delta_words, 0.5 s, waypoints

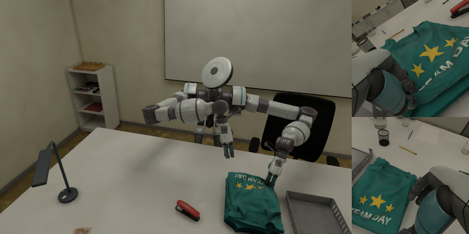R 326 746 971, 34 92 17, -19 25 -95, 67, tips 21 14 153, 30 102 155, 6 102 155. L 578 969 935, -11 99 -1, 40 5 92, 0, tips 21 -46 154, 32 -66 156, 6 -64 154. Base. Camera 1051, 1 49 87, 100 -1 0

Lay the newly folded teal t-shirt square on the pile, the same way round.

R right 0 open 1t500500500i500500500m500500500 L away 1 tipaway 0 open 6t500501499i497493498m500491500 B500500500
